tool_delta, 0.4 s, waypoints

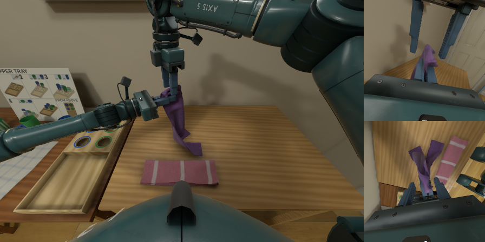R -40 195 375, 0 100 0, 48 0 -88, 48. L -36 236 377, 88 0 48, 48 1 -88, 4. Base. Head 0 43. Camera 596, 0 68 73, 100 0 0

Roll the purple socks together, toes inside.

R524500475501500499558 L500500500500500500496 B500500500 E501495
